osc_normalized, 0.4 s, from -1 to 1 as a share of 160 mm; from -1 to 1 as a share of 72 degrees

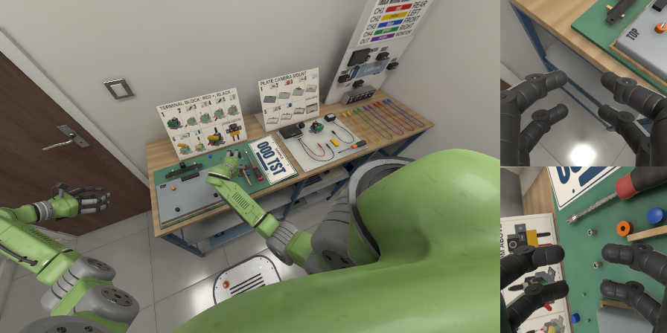R 579 -163 101, 62 -48 -63, -65 14 -75, 30, tips 18 -23 131, 18 23 131, -18 22 131, -18 -22 131. L 592 410 149, 45 -54 -71, -77 -64 0, 30, tips 18 23 147, 18 -23 147, -18 -23 147, -18 23 147. Base. Camera 99 -26 773, 52 -22 -82, -39 -92 0

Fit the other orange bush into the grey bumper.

[0.043, -0.217, -0.109, -0.371, 0.307, 0.244, 0.53, 0.000, 0.000, 0.000, 0.000, 0.000, 0.000, 0.000, 0.000, 0.000, 0.000, 0.000, 0.000, 0.000, 0.000, 0.000, 0.000, 0.000, 0.000, 0.52, 0.000, 0.000, 0.000, 0.000, 0.000, 0.000, 0.000, 0.000, 0.000, 0.000, 0.000, 0.000, 0.000, 0.000, 0.000]
